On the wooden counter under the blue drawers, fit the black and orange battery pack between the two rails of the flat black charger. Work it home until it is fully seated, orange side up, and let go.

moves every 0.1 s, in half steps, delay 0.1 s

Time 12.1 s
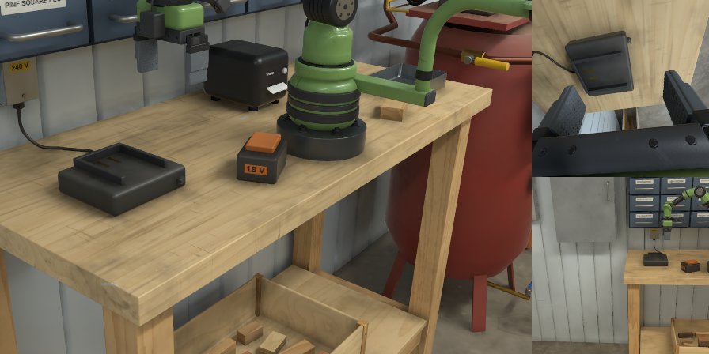C524 R468572504500600500579500439094

hold
R512510504504496497500
R531524510509490496500
R555544516518480492500
R577562521526474489500
R593574525531468485500
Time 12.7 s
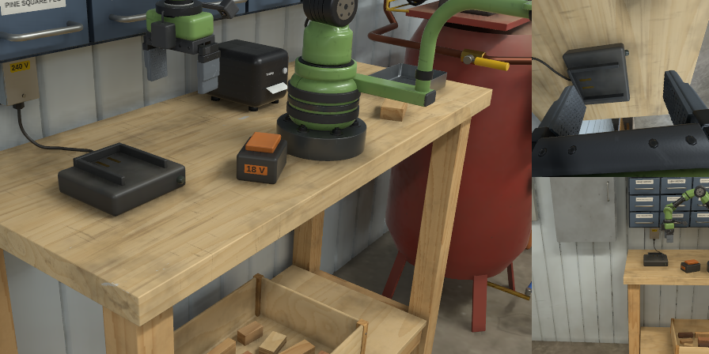C524 R475578506503600508585502447094

R600580529534466484500
R602582530534464484500
R599580531534464484500
R590572528531468485500
R574558524525474486500
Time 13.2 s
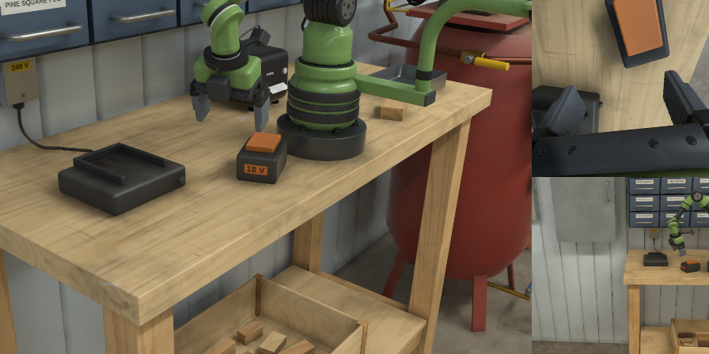C524 R496595512509594533595502470094

R552540517518482492500
hold
hold
hold
hold
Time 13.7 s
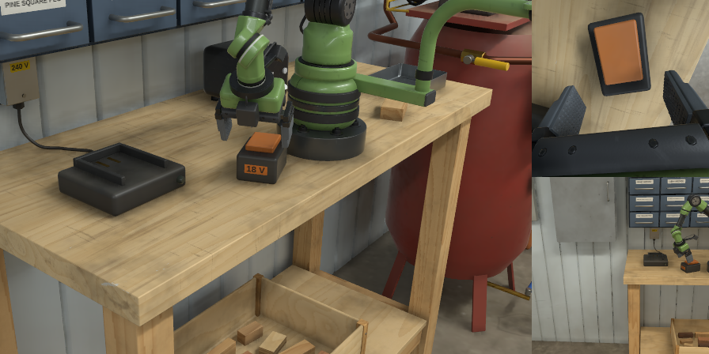C524 R502600514509591541597501478094

R504516509
R505534521
R509554534499500497500
R509562541
R509558539
R506546531
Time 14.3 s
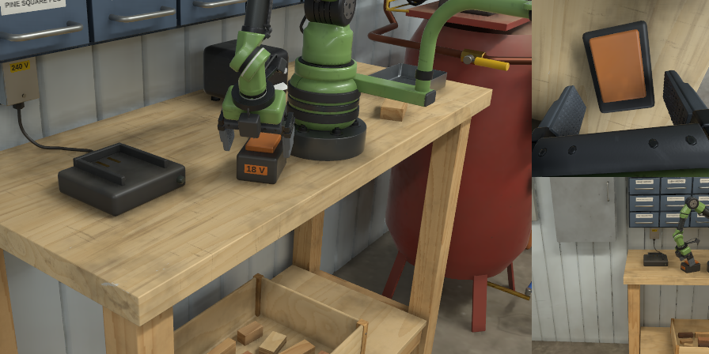C524 R503607518510591541597500478094

R503530520
R502518513
R502508505
hold
hold
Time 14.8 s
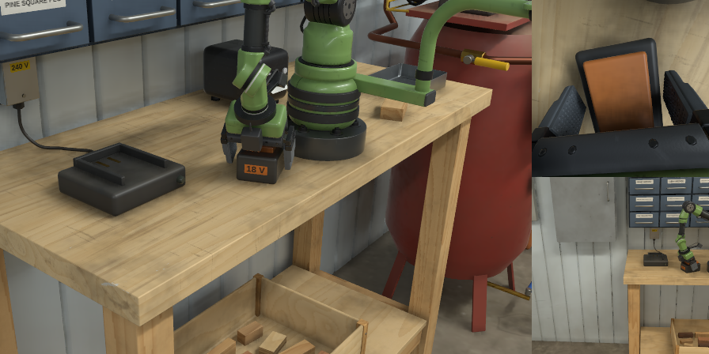C524 R504614523510591541597499478094

R500500500500500500460
R500500500500500500460
R500500500500500500460
R500500500500500500490
R500500500500500500490
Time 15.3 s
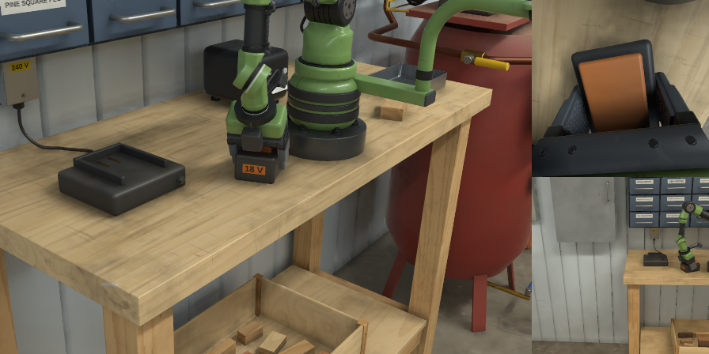C524 R504614523510591541597499478072

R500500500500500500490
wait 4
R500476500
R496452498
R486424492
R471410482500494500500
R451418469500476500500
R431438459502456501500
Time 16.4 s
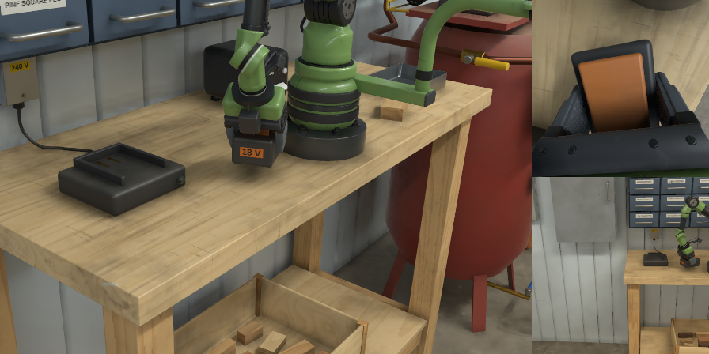C524 R501602521509591541598499479072

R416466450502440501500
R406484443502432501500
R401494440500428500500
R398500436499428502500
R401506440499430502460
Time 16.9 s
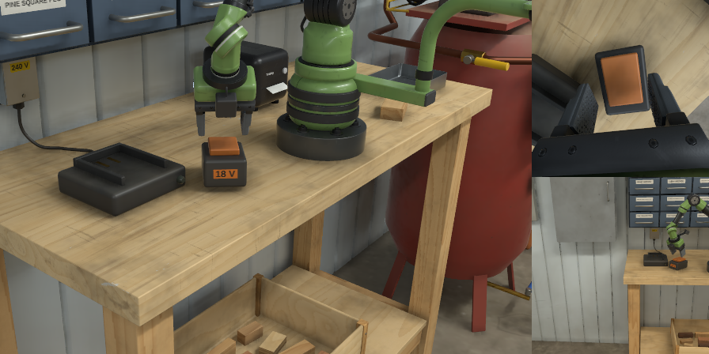C524 R483596510492591542597499523062

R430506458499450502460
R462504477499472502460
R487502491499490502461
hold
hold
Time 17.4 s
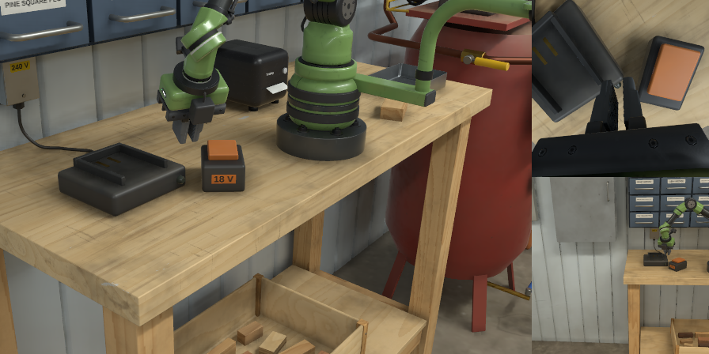C524 R472596504480591537588499548000

hold
R517504498500512500540
R536508497500526500540
R558514493500544500540
R571520491500554500540
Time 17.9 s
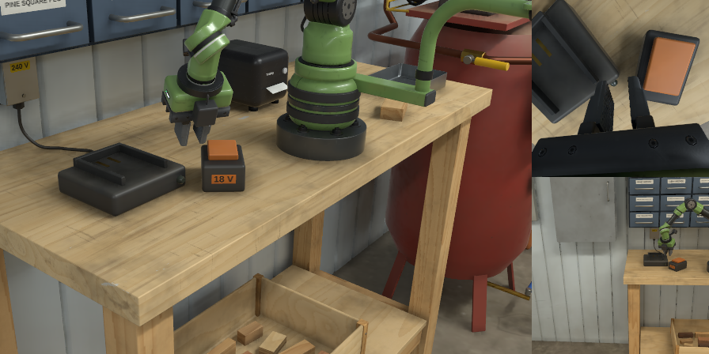C524 R477597503484591539593500537040

R570526497500552500540
R559534504500542500522
R538550523500526500500
R519562535
R506562540
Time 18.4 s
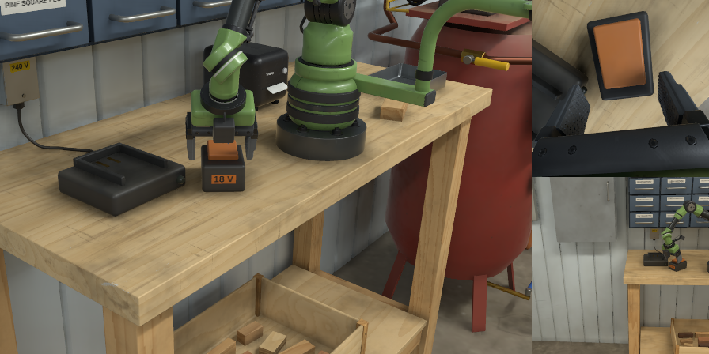C524 R488606505495591542599500511083

R500552534
R498534524
R499520515500500500460
R499510506500500500460
R499504502500500500460
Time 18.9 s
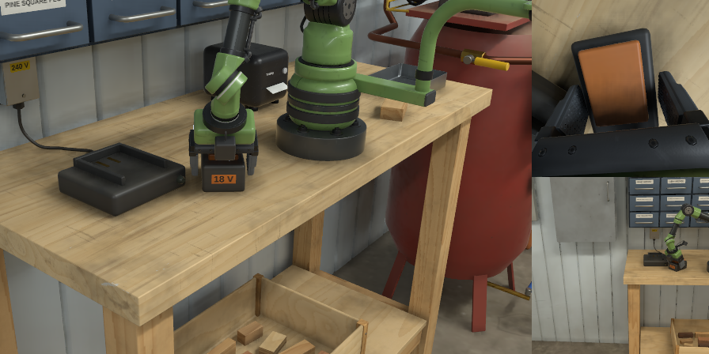C524 R488613510496591542599500510072

R499502502500500500490
R499502502500500500490
R499502502500500500490
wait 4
R500476500
R496450498
R485420490500496500500
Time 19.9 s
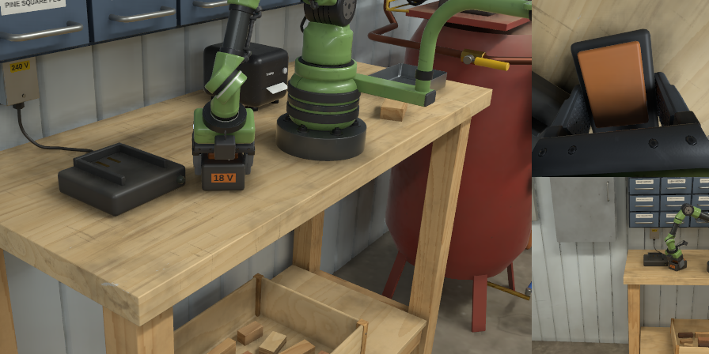C524 R488610510496591542599500510072

R468408478500488500500
R448422465500468500500
R434444458500450500500
R422470451500434500500
R415486447500426500500
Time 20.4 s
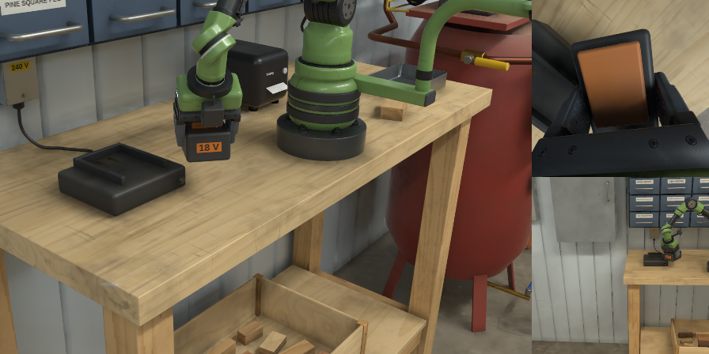C524 R477596503486591539594500534072

R412496444500424500500
R414500445501424503500
R425500450501434503500
R439500458499446502500
R462498473499466502500
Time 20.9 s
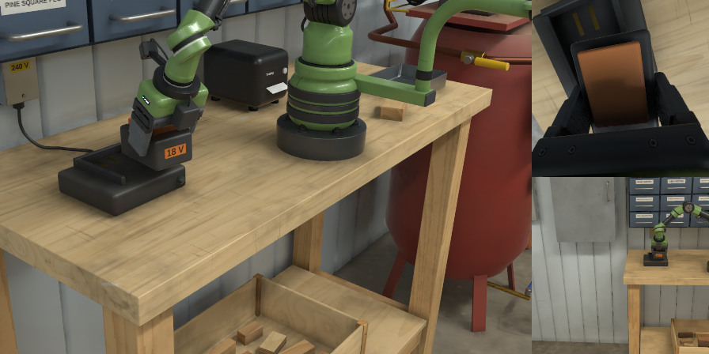C524 R461596493469591528567500574072

hold
R494498494
hold
hold
hold
R492514507
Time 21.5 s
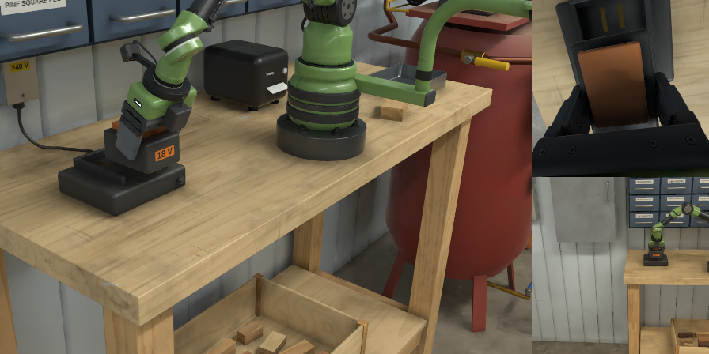C524 R458596491466591525561500579072

R482528513
R470534522
R462530527502500501500
R461518531
R462508529
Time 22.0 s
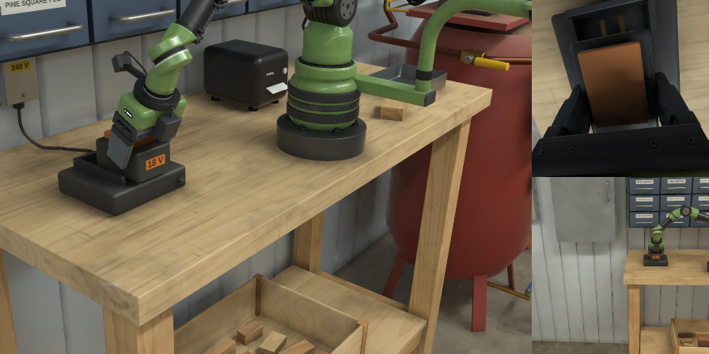C524 R453602496467591526561500579072

R469502524
R477500517
R484500512
R491500509
hold
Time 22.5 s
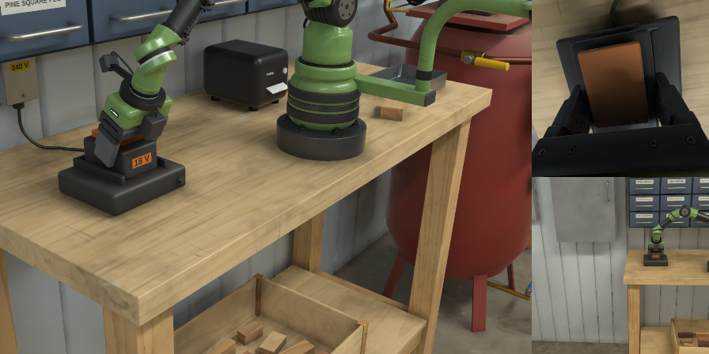C524 R448603499466590526561500579072

hold
hold
R500498500
hold
hold
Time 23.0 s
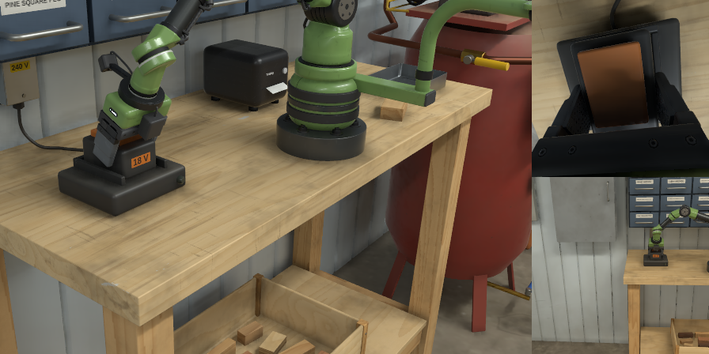C524 R448603499466591526561500579072

hold
R500500500500500500522
hold
hold
hold
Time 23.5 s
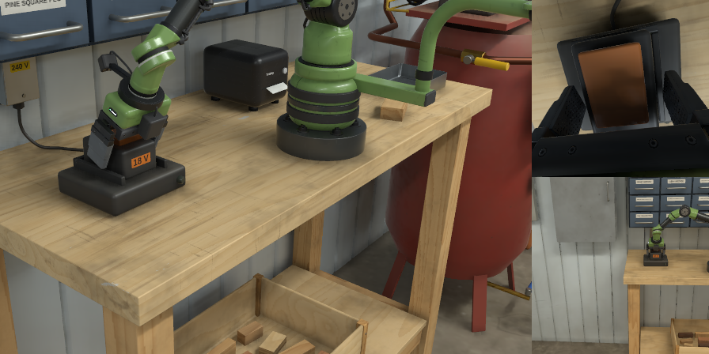C524 R448603499466591526561500579094

R504494497
R512478491
R525458484
R540434476
R555418473
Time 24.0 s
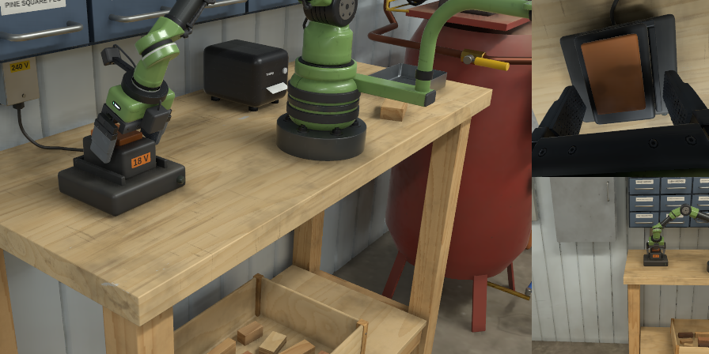C524 R451597497466591526561500579094

R565410476
R569414482
R560426489
R547446493
R529468497
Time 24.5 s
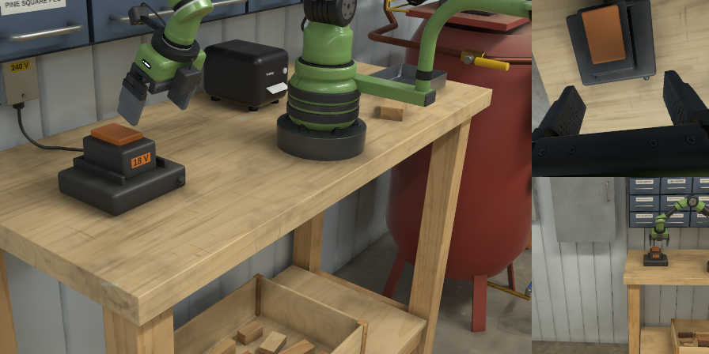C524 R463580493466590526561500579094

hold
hold
hold
hold
hold
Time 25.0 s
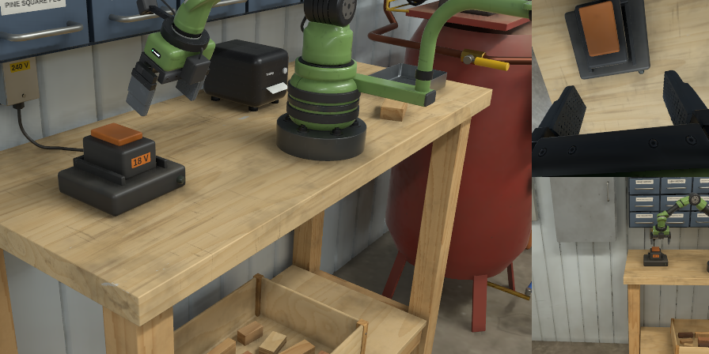C524 R465578493466591526561500579094

hold
hold
hold
hold
hold
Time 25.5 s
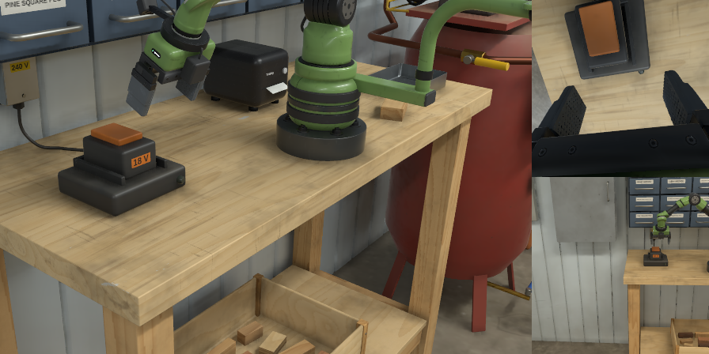C524 R465579493466591526561500579094

hold
hold
hold
hold
hold
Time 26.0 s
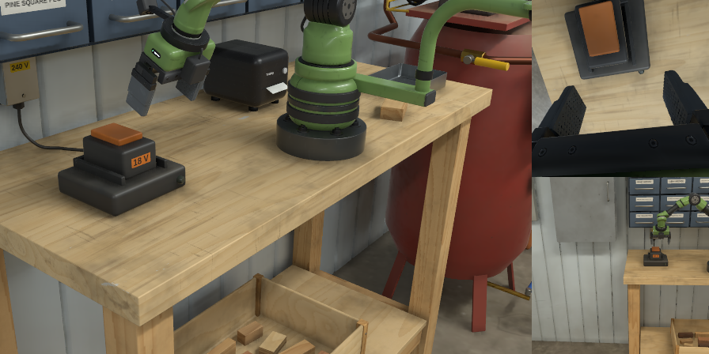C524 R465579493466591526561500579094

hold
hold
hold
hold
hold
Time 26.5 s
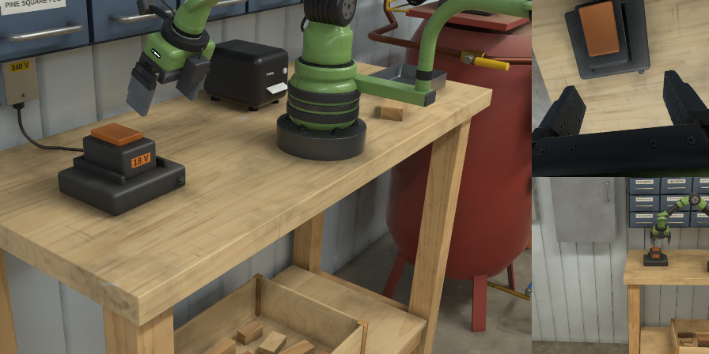C524 R465579493466591526561500579094

done
